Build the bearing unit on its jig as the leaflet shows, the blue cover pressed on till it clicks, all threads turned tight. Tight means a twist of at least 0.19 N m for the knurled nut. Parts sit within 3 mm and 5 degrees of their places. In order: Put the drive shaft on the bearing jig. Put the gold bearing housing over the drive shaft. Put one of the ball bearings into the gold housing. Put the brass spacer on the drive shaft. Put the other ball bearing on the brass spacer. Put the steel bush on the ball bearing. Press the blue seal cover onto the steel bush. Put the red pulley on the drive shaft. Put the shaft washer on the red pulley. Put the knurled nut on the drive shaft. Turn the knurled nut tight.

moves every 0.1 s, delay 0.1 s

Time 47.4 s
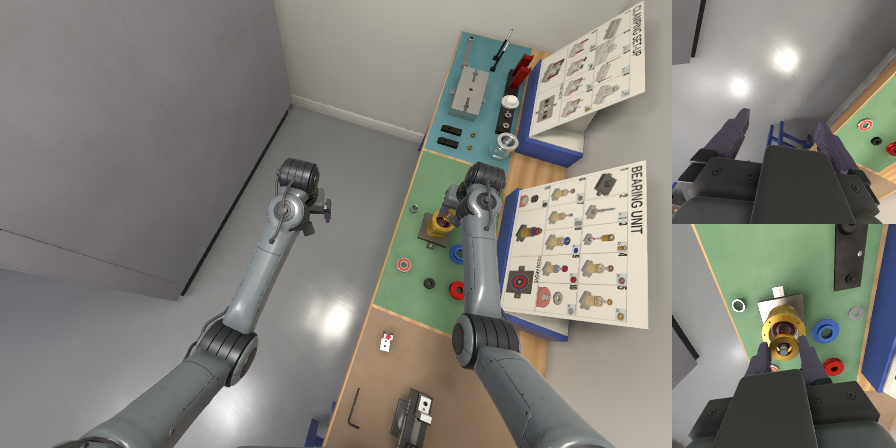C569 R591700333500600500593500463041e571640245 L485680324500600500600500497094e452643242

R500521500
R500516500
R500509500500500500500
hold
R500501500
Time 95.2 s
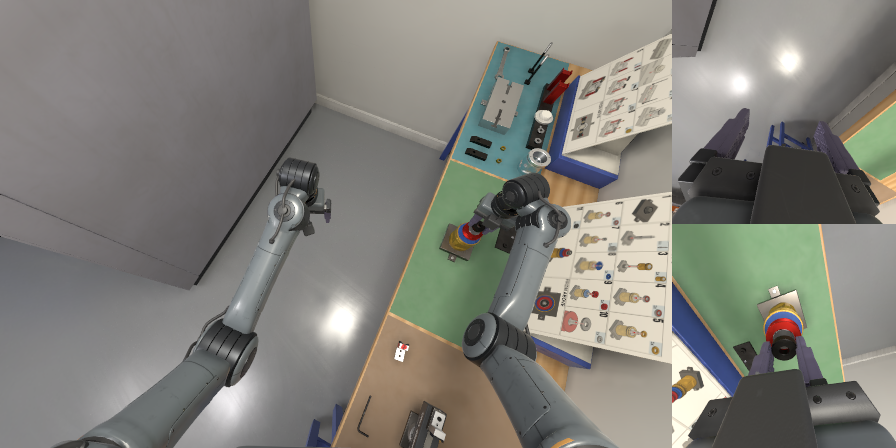C569 R606691328500600500418500558034e576638249 L483678329500600500600500498094e451641247

R501506500
R500503500
R499501500500504500500
R499502500500523500500
R500502500500543500500
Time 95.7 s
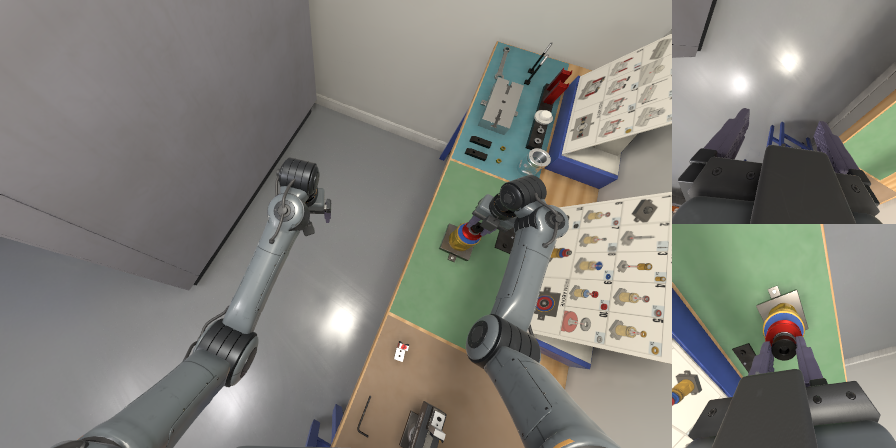C569 R606693328500600500420500560034e577638248 L483678329500600500600500498094e451641247

R499502500500552500500
R499502499500554500500
R499502499501555500500
R499502500500555500500
R499502500500555500500
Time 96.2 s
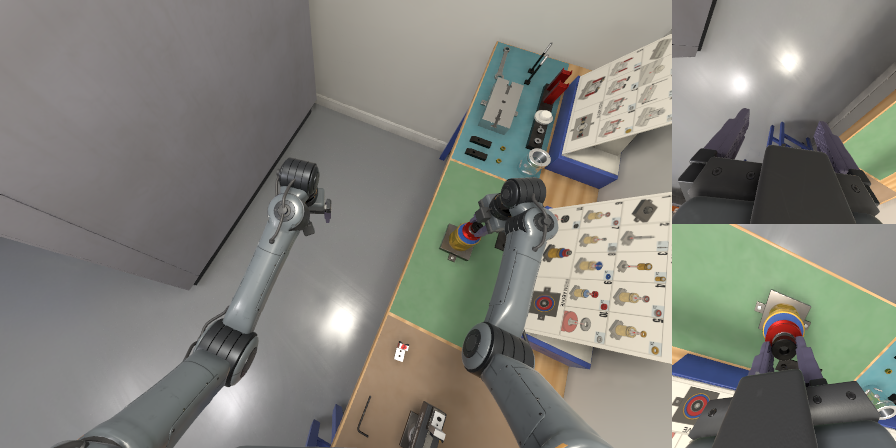C569 R606693328500600500510500600034e575640244 L483678329500600500600500498094e451641247

R500502500500555500500
R499502500500555500500
R499502500500555499500
R499502499500555499500
R500502499500555500500
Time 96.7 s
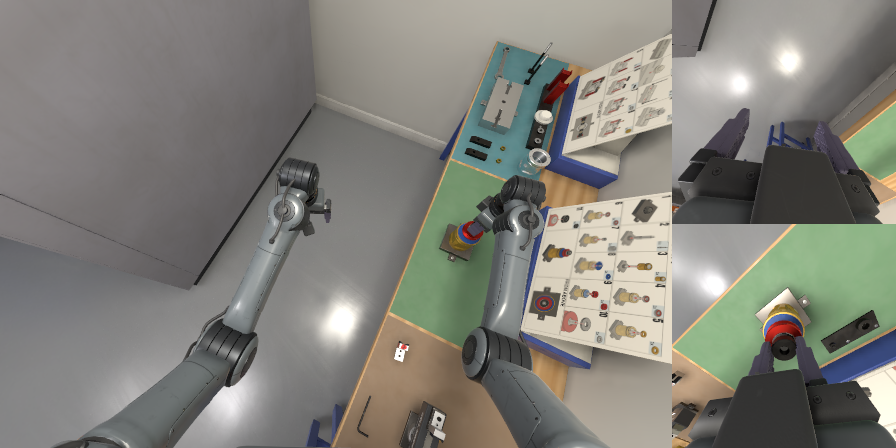C569 R606693328500600500590500543034e575641243 L483678329500600500600500498094e451641247

R500502500500555500500
R499502500500555500500
R499502499500555500500
R499502500500555500500
R499501500500555500500
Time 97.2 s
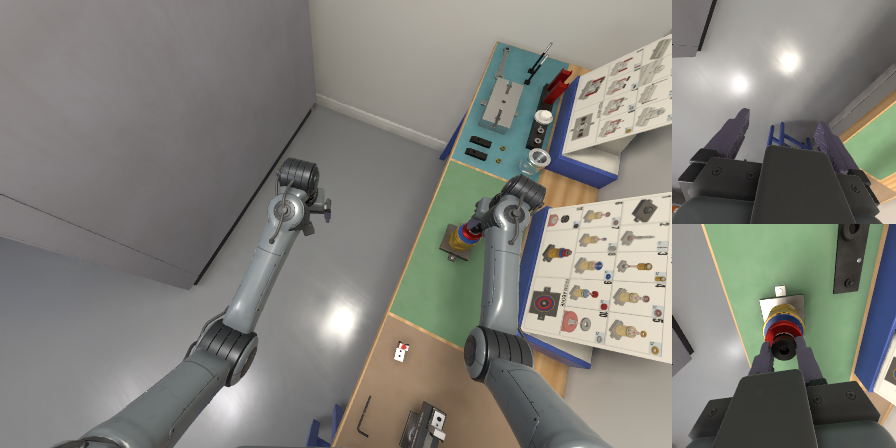C569 R606693328500600500583500444034e576640245 L483678329500600500600500498094e451641247

R499501500500555500500e501494512
R499501500500555500500
R499501500500554500500
R500501500500555500500
R500501500500555500500
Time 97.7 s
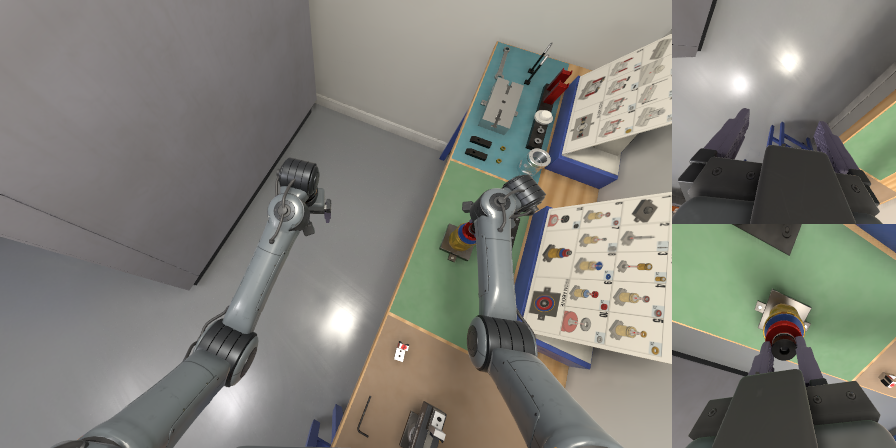C569 R606693328500600500504500400034e577637250 L483678329500600500600500498094e451641247

R499501500500554500500e497495509
R499501500500554500500e498499503
R499501500500554500500e498501500
R500501500500555500500e498501500
R500501500500554500500e498500501
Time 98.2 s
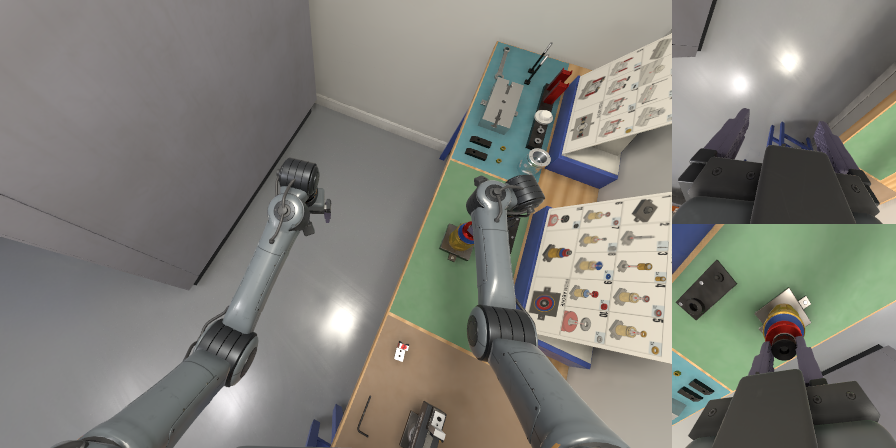C569 R606693328500600499416500445034e576635254 L483678329500600500600500498094e451641247

R500501500500554500500e498501500
R500501500500554499500e499501500
R500501500500551499500e498501500
R500501500500532500500
hold
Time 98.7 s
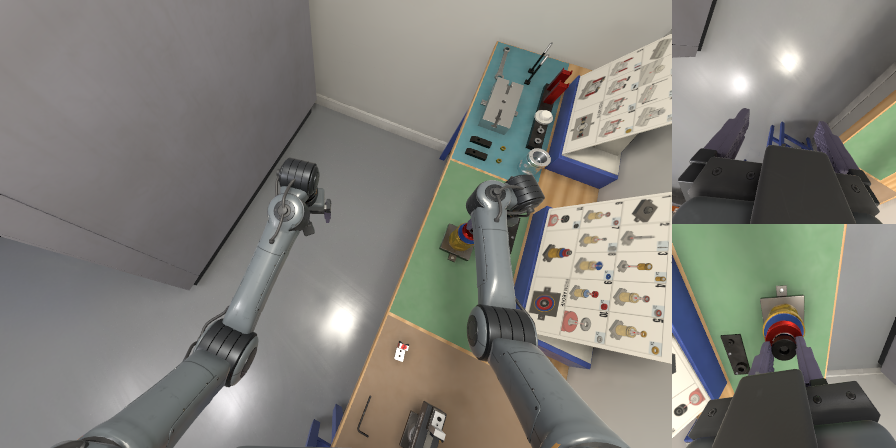C569 R606694328500600499409500542034e576635254 L483678329500600500600500498094e451641247

hold
R500501500500500500513
hold
hold
hold
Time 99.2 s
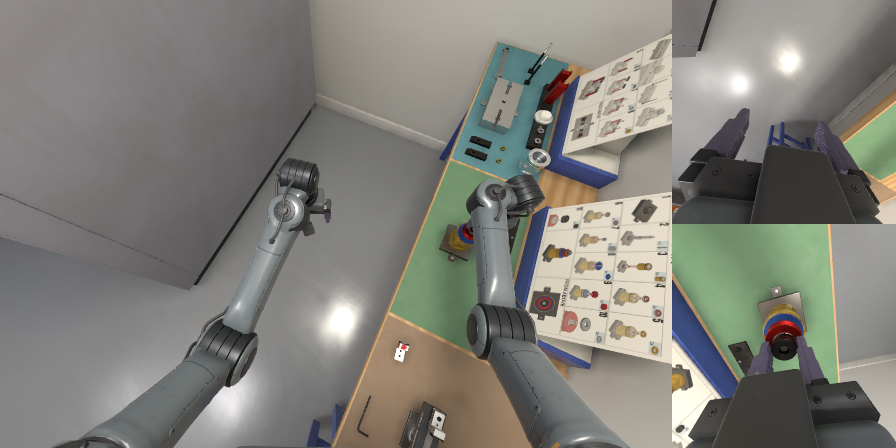C569 R606694328500600499414500551044e576635255 L483678329500600500600500498094e451641247

R500500500501496500500
R500500500501477500500
R499500500500457500500
R500500500500448500500
R500500500500447500500
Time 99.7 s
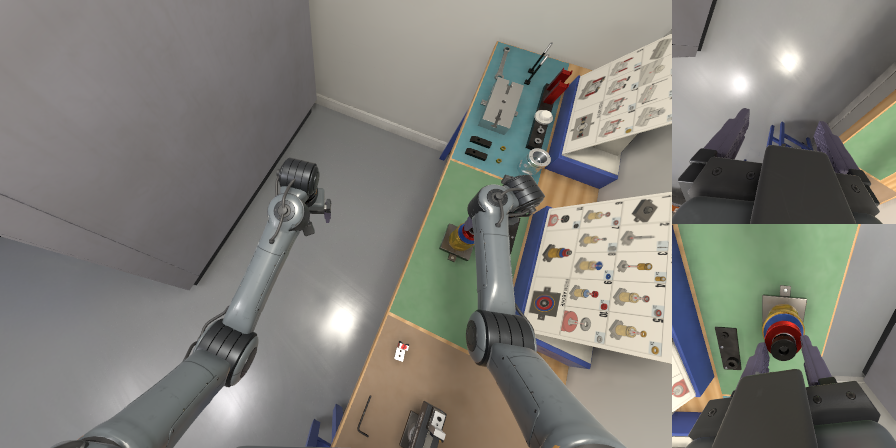C569 R606694328500600500400500509047e576636252 L483678329500600500600500498094e451641247

R500500500500447500500
R500500500500447500500
R500500500501447501500
R500500499501447501500
R500500500500447500500
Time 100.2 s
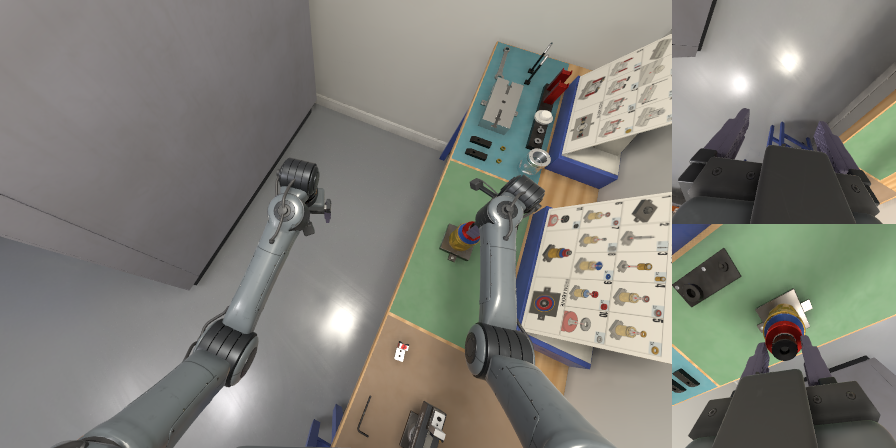C569 R606694328500600500441500420047e576639246 L483678329500600500600500498094e451641247

R500500500500448500500
R500500500500448501500
R500500500500447501500
R500500500500447500500
R500500500500447500500
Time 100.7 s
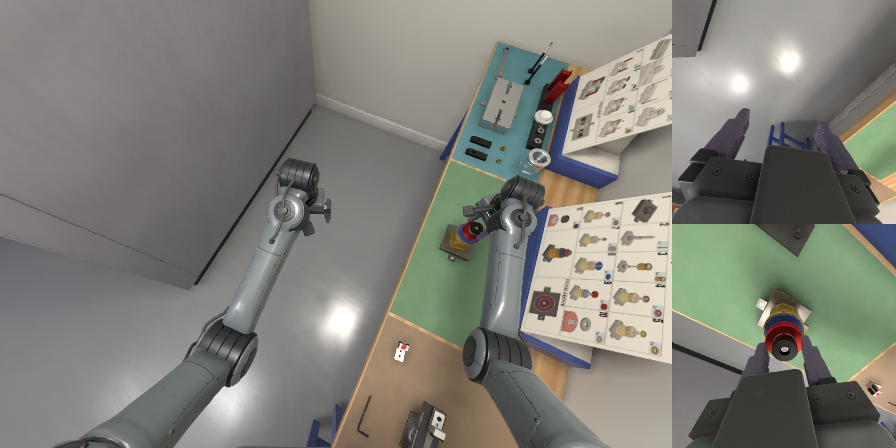C569 R606694328500600500537500407047e575641243 L483678329500600500600500498094e451641247

R500501500500447500500
R500500500500447501500
R500500500500448501500
R500500500500448500500
R500500500500447500500
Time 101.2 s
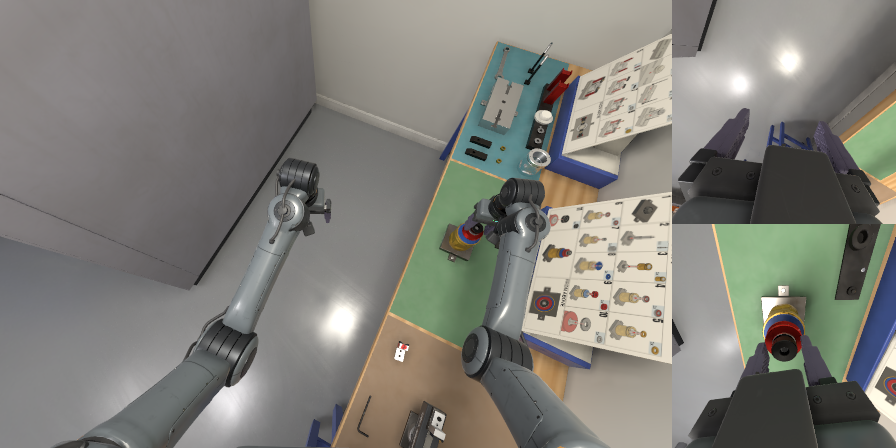C569 R606694328500600500598500482047e575641244 L483678329500600500600500498094e451641247

R500500501500447500500
R500500501500447500500
R500500500500447501500
R500499500500447501500
R500499500500447500500e509493512
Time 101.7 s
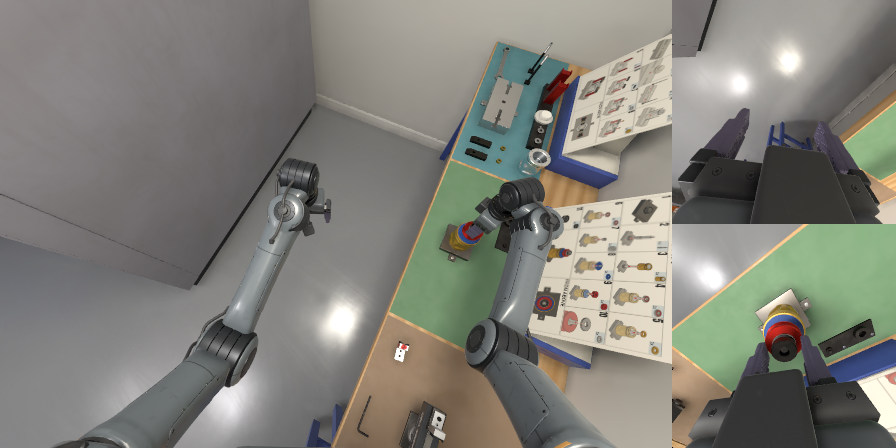C569 R606694328500600500566500575047e577639247 L483678329500600500600500498094e451641247

R500500500500447500500
R501500500500447500500
R500500500500448500500e506495506
R500500500499448501500e501498502
R499500500499447501500e500499501
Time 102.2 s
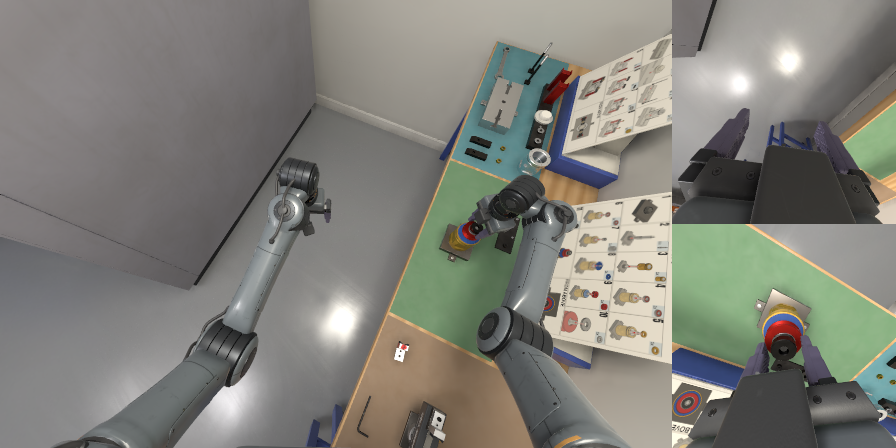C569 R606694328500600500462500593047e581635252 L483678329500600500600500498094e451640247

R500500500500447500500e500500500
R501500500500447500500e500501500
R500500499500450500500e501500500
R499500500501469500500
R500500500500490500500
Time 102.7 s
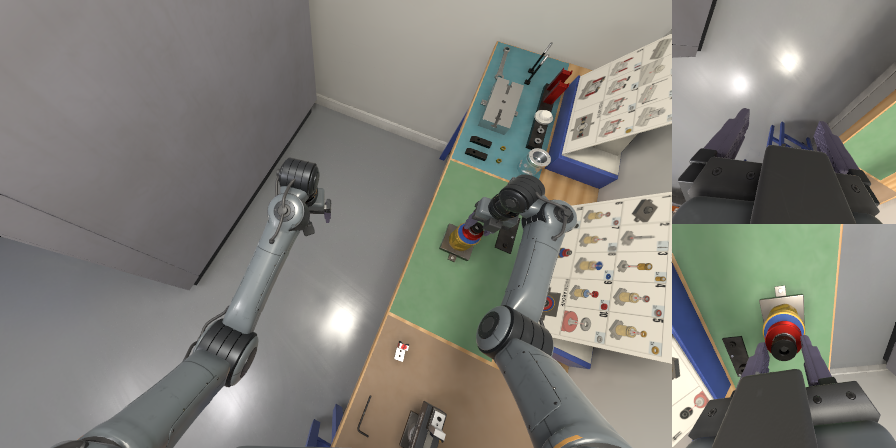C569 R606694328500600500405500530047e582635252 L483678330500600500600500498094e451641247

hold
R500500501500500500500
hold
hold
R500500500500500500460
R500500500500500500460
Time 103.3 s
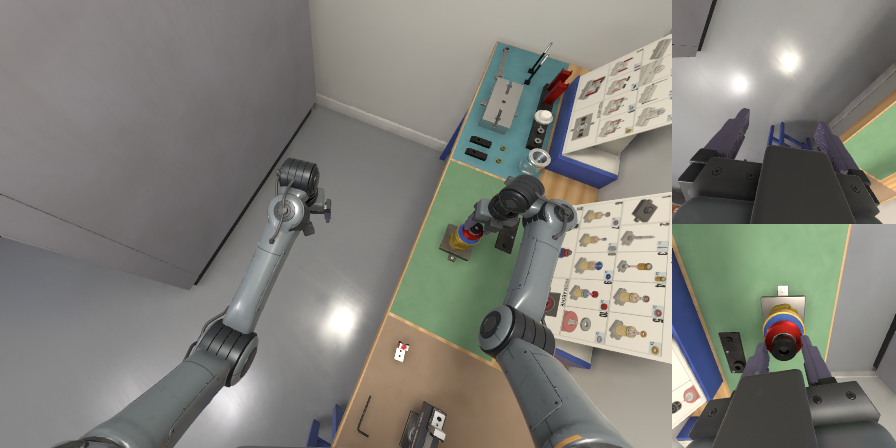C569 R606694328500600500404500529047e582635252 L483678329500600500600500498094e451641247

R500500500500500500460
R500500500500500500460
R500500500500500500490
R500500500500500500490
R500500500500504500490
R500500500500523500500
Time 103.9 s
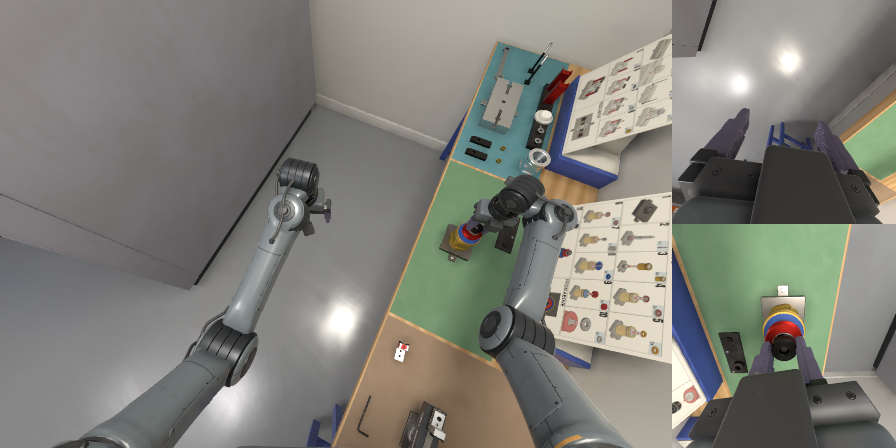C569 R606694328500600500405500530034e582635252 L483678329500600500600500498094e451641247

R500500500500543500500
R500500500500552500500
R499500500500553500500
R499500500500553499500
R499500500500553500500
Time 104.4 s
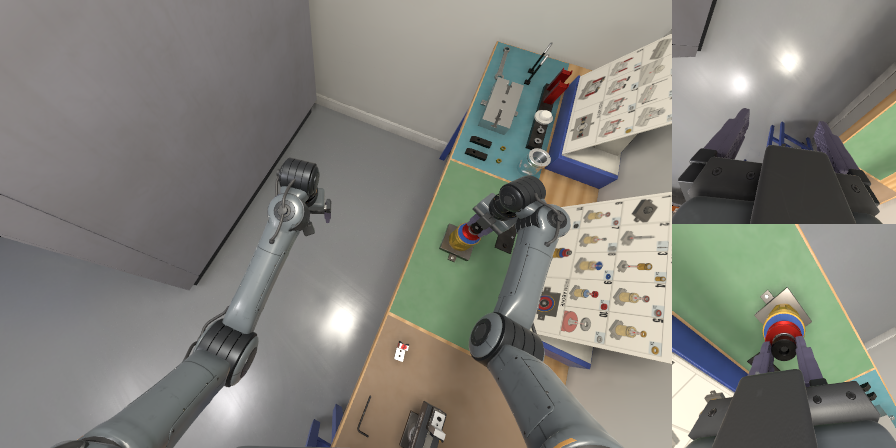C569 R606694328500600500459500591034e577638248 L483678329500600500600500498094e451641247

R500500500500553500500
R500500500500553500500
R499500500500553500500
R499500500500553500500
R499500501500553500500
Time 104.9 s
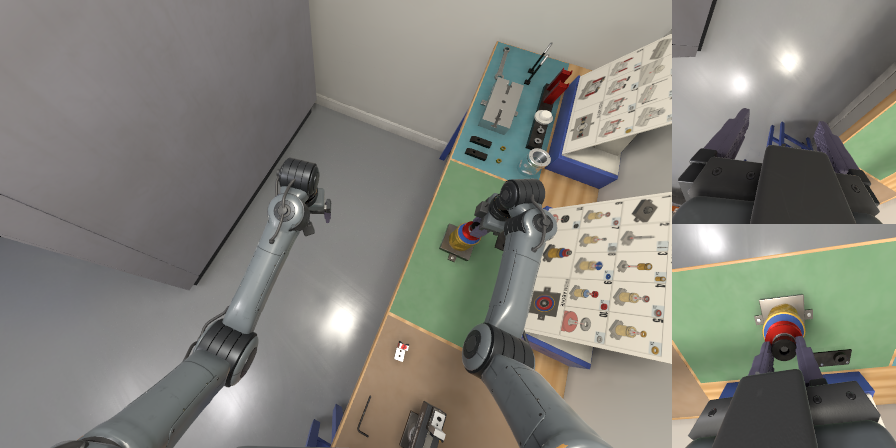C569 R606694328500600500556500583034e575641244 L483678329500600500600500498094e451641247

R500500501500553500500
R500500501500553500500
R500500500500553500500
R500500500500553500500
R500500501500552500500
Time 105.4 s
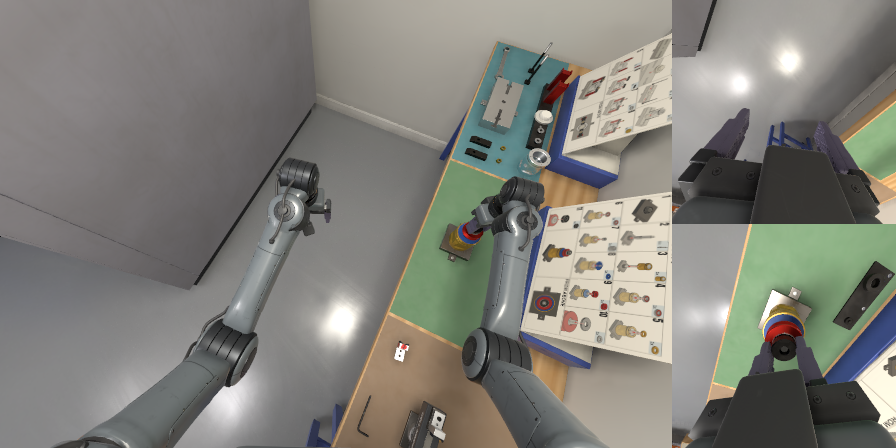C569 R606694328500600500600500506034e575641243 L483678329500600500600500498094e451641247

R500500501500553500500
R500500500500553500500
R500500500500553500500
R500500501500553500500
R500500501500553500500
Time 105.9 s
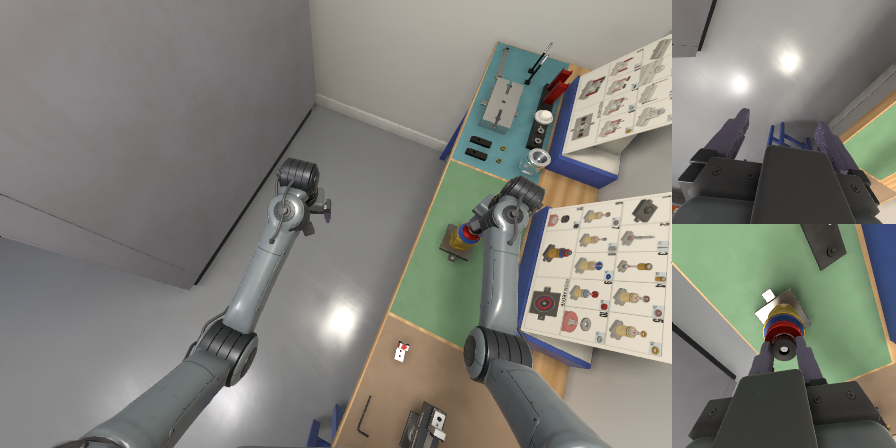C569 R606694328500600500558500418034e576640244 L483678329500600500600500498094e451641247

R500500500500553500500
R500500500500553500500
R500500500500553500500e500492515
R500500500500553500500
R500500501500553500500
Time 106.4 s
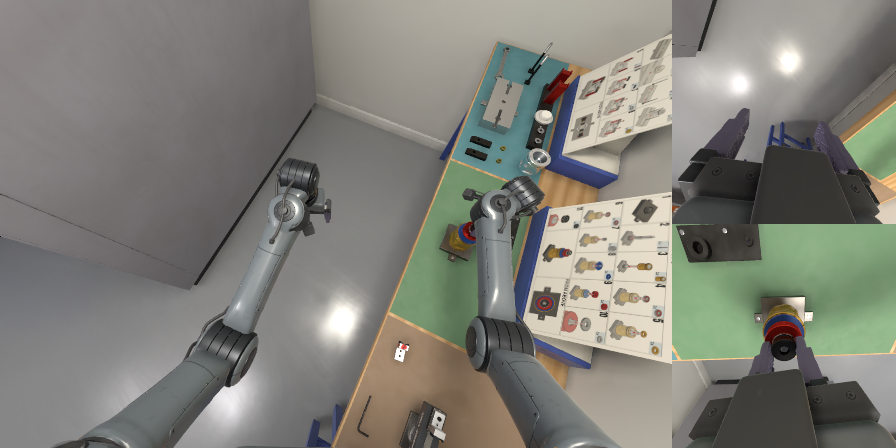C569 R606694328500600500451500413034e576636252 L483678329500600500600500498094e451641247

R500500500500552500500e499495509
R500500500500552500500e500500501
R500500500500553500500e500500500
R500500500500553500500e500500500
R500500500500553500500e500500499
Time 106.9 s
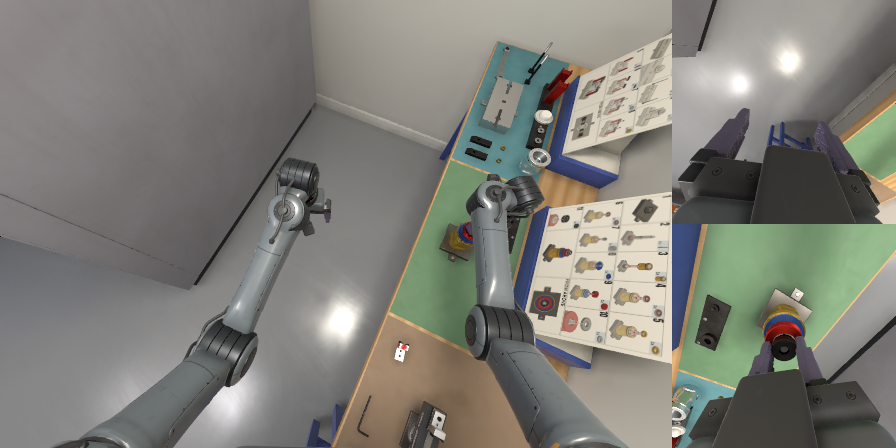C569 R606694328500600500401500485034e575635254 L483678329500600500600500498094e451641247

R500500500500550500500e500500500
R499500500500531500500
R499500500500511500500
hold
hold
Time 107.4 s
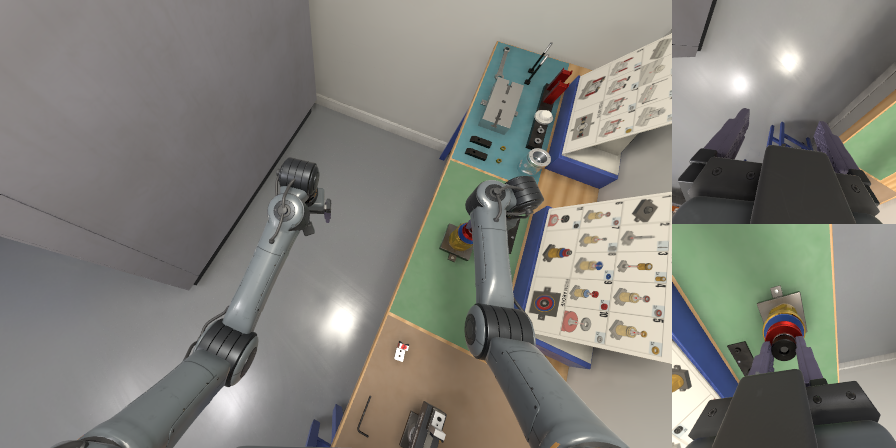C569 R606694328500600500414500551034e575635255 L483678329500600500600500498094e451641247

R500500500500499500513
hold
hold
hold
hold
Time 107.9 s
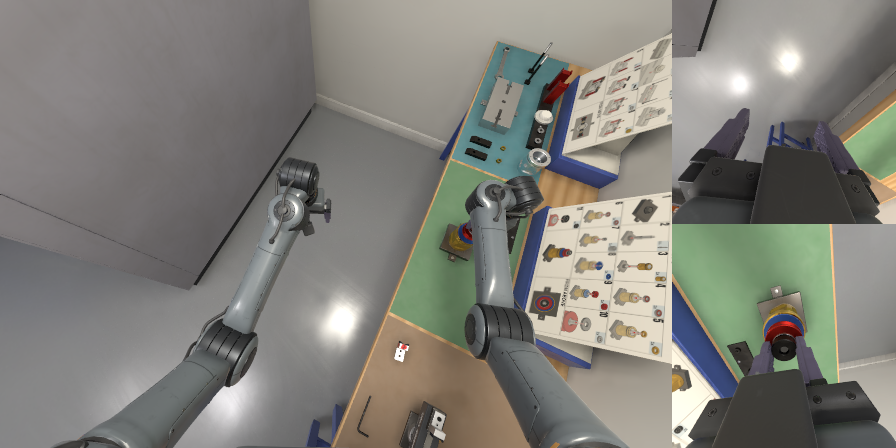C569 R606694328500600500414500550034e575635255 L483678329500600500600500498094e451641247

hold
hold
hold
R500500500500488500500
R500500500500467500500
R500500500500452500500
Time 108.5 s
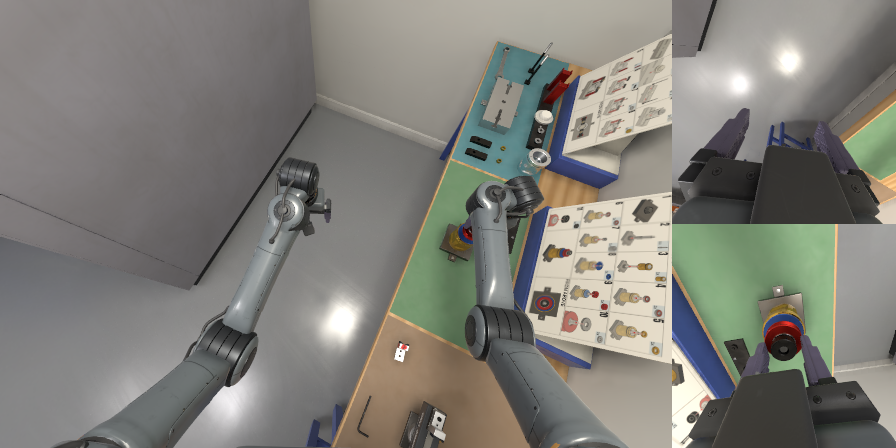C569 R606694328500600500404500529047e576636253 L483678329500600500600500498094e451641247

R500499500500447500500
R500499500500447500500
R501500500500447500500
R500500500500447501500
R500500500500447501500
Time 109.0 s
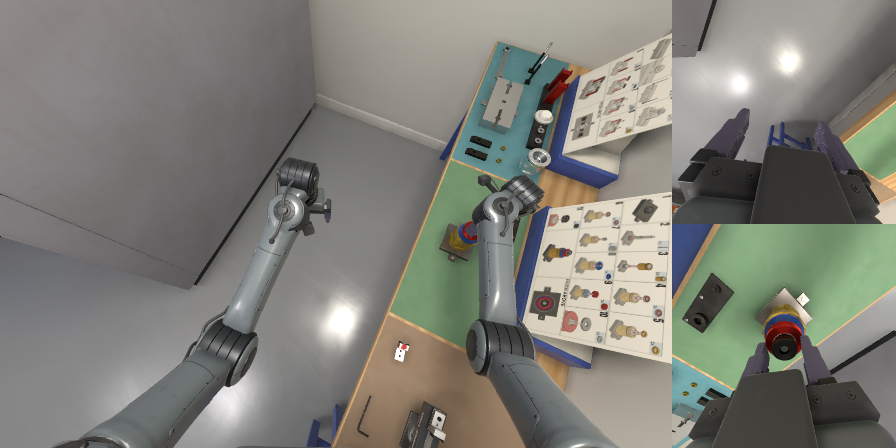C569 R606694328501600499419500441047e576639248 L483678329500600500600500498094e451641247

R500500500501448501500
R500500500501448501500
R499500500500447500500
R500500500500447500500
R500500500500447500500
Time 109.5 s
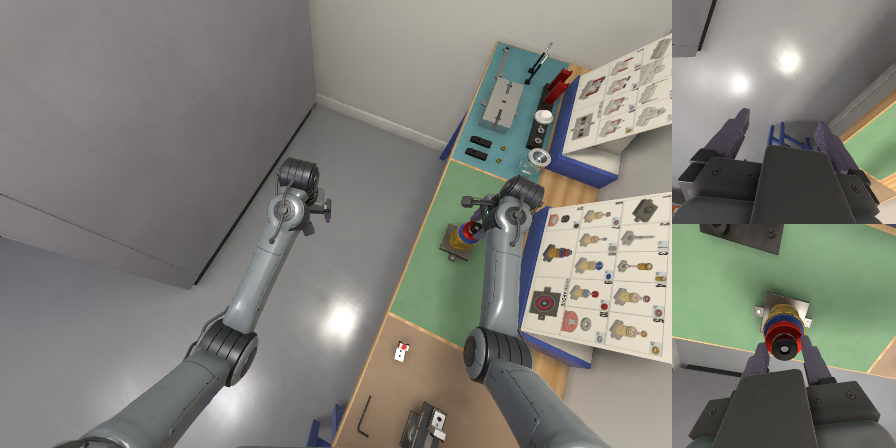C569 R606694328500600500518500402047e575641243 L483678329500600500600500498094e451641247

R500500500500447500500
R500501500500447501500
R500500500500447501500
R500500500500447500500
R500500500500447500500
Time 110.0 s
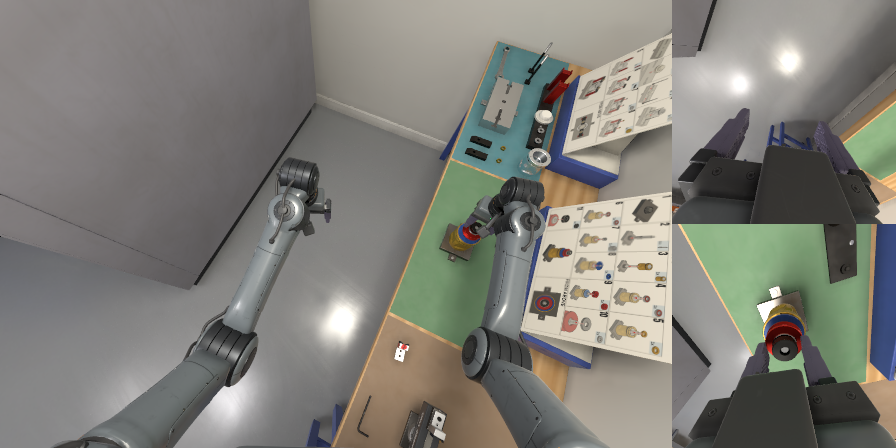C569 R606694328500600500589500454047e575641243 L483678329500600500600500498094e451641247

R500500500500448501500
R500499501500448501500
R500500500500447500500
R501500499500447500500e507494509
R501500500500447500500
